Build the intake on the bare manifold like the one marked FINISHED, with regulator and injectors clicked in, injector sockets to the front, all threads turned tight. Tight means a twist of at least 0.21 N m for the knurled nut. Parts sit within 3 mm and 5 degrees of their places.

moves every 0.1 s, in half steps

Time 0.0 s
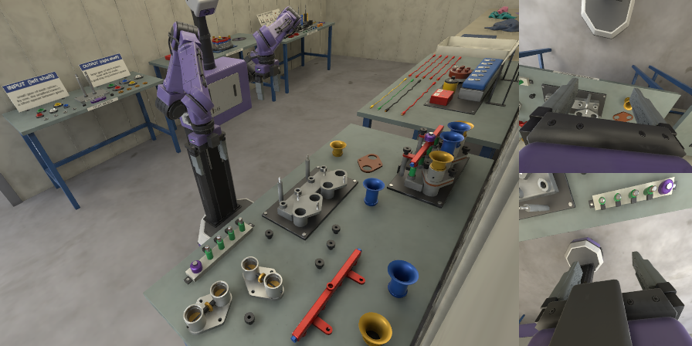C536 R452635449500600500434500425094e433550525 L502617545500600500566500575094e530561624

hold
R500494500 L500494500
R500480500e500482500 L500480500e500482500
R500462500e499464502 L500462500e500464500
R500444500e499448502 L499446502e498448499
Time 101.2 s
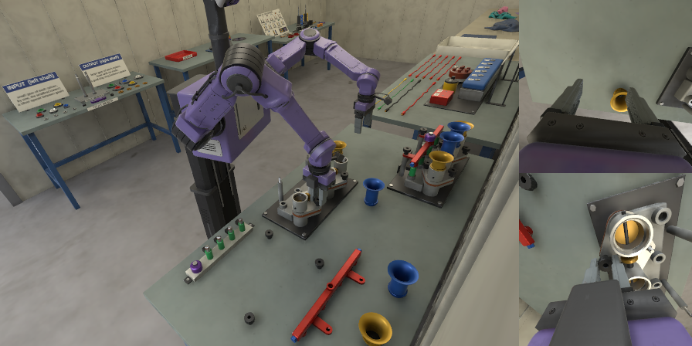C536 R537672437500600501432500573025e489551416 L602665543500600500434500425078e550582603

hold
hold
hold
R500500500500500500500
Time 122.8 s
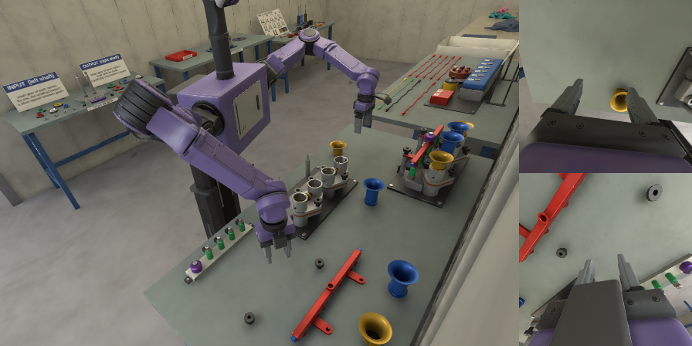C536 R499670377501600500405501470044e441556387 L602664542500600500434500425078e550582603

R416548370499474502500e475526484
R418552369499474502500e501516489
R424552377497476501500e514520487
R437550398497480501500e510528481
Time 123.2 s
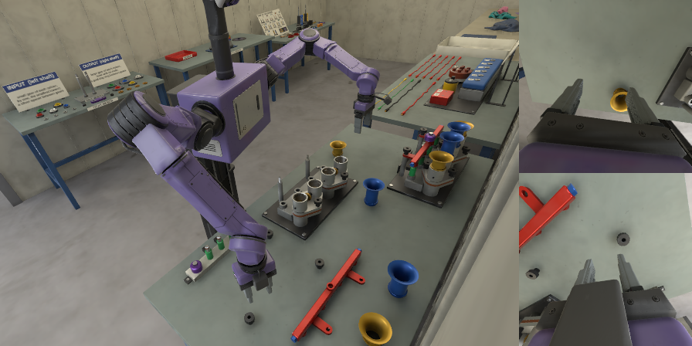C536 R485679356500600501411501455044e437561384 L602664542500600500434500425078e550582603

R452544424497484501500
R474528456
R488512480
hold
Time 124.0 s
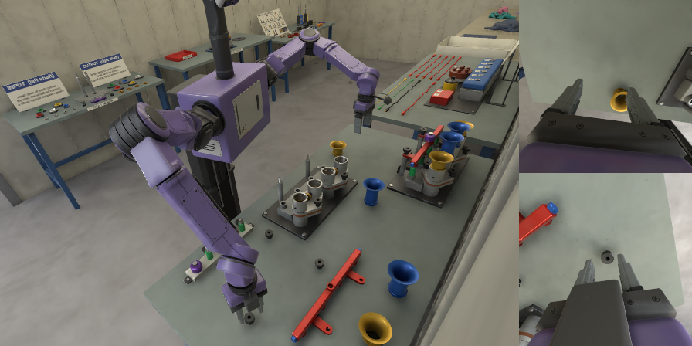C536 R480684348500600500413500451044e437565381 L602664542500600500434500425078e550582603

R489542508
R494542503
R499532502
R500520500
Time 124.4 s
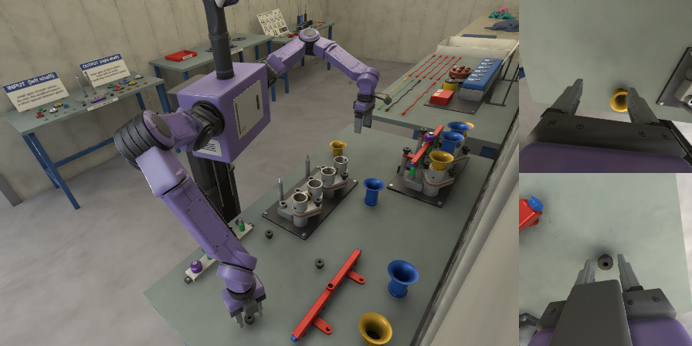C536 R479692349500600500412500452044e439569379 L602664542500600500434500425078e550582603

hold
R500502500
hold
R500500500500500500460
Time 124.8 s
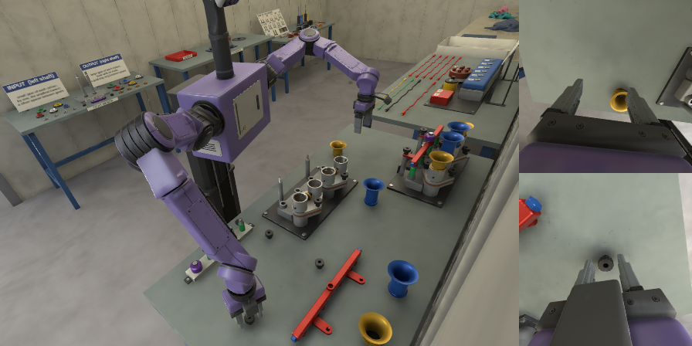C536 R479693349500600499412500452044e440569379 L602664542500600500434500425078e550582603

R500500500500500500460
R500500500500500500461
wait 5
R500502500
hold
hold
R500490500
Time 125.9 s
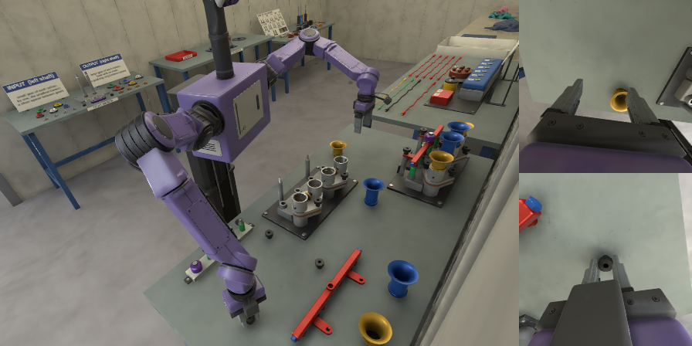C536 R479692349500600499412500452026e440569379 L602664542500600500434500425078e550582603

R503478504500496500500
R518454517499478502500e490470515
R538438539499454502500
R562428566499420502500
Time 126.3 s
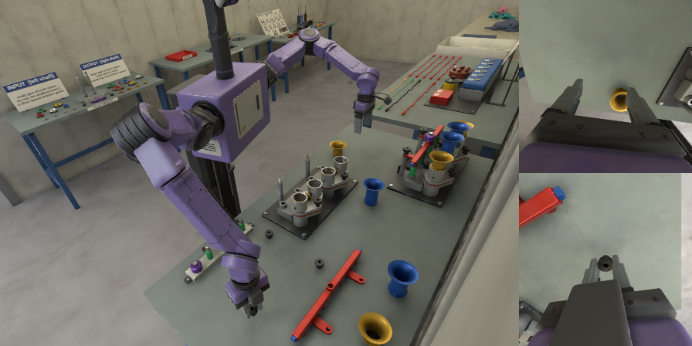C536 R483685353500600499421499438026e439565381 L602664542500600500434500425078e550582603

R580430587500394500500e495470518
R592436600502380501500e499484511
R591444604502374501500e504498502
R589452605501374503500e514504496
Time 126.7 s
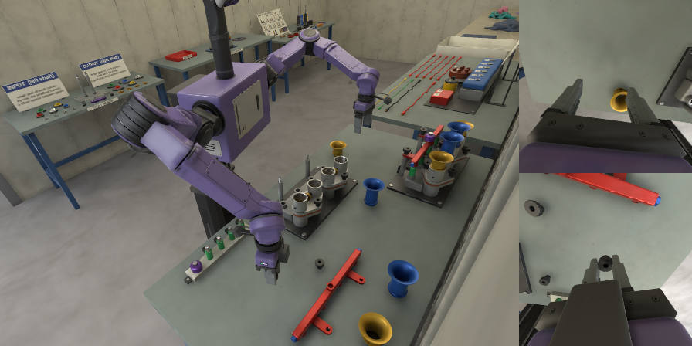C536 R498674370500600499482499402026e439561384 L602664542500600500434500425078e550582603

R585458608500374500500e523508495
R583462611502374501500e535510494
R580464612502374501500e546510495
R578464613502374501500e556508498
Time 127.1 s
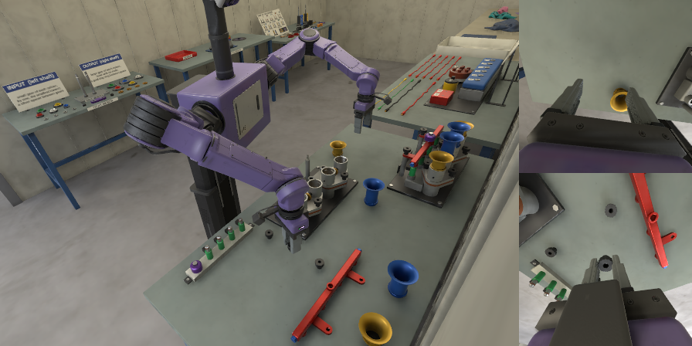C536 R511668386499600498547499412026e445562383 L602664542500600500434500425078e550582603

R574468615502374501500e563504502
R570470618502374501500e571504507
R568472619502374501500
R564474621503374499500
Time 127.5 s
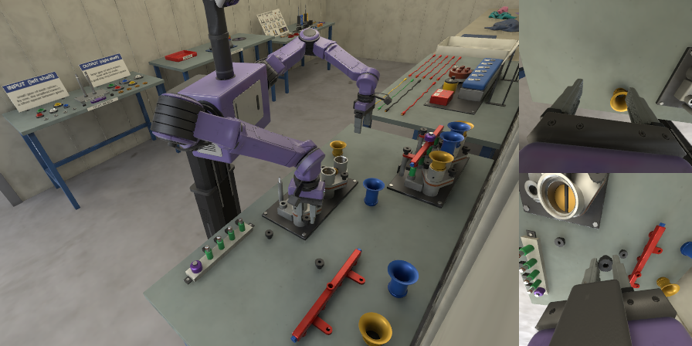C536 R525661409499600498598500479026e457562384 L602664542500600500434500425078e550582603

R561476622502374501500
R559478623502374501500e584512525
R555480625504374502500e587518529
R552482626504374502500e588524532
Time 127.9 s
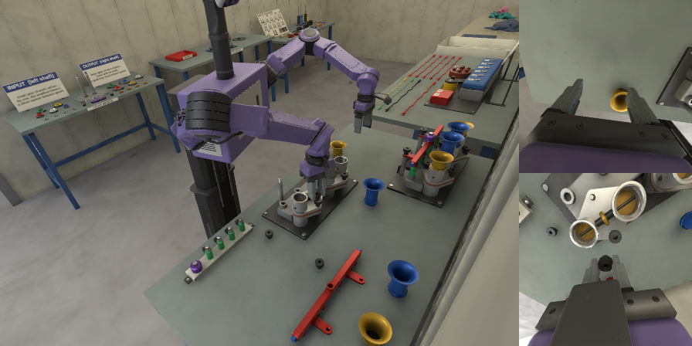C536 R535658430499600498585502553026e472563389 L602664542500600500434500425078e550582603

R551484628504374502500e586524538
R548488630502374501500e589528546
R544492633502374501500
R540494636502374501500
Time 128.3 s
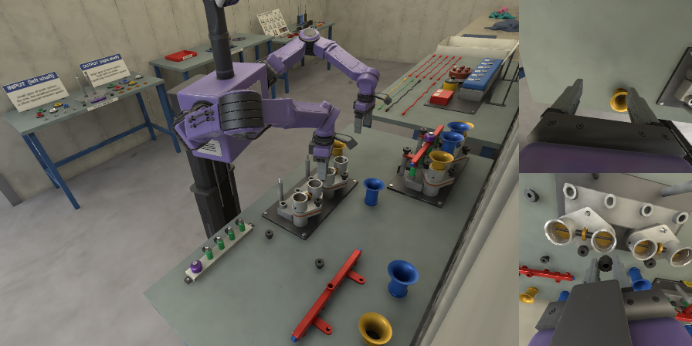C536 R544655453499600498524502597026e488568397 L602664542500600500434500425078e550582603

R538498636504374502500
R534506634504374502500e581556569
R531518631504380502500
R524532611503400499500
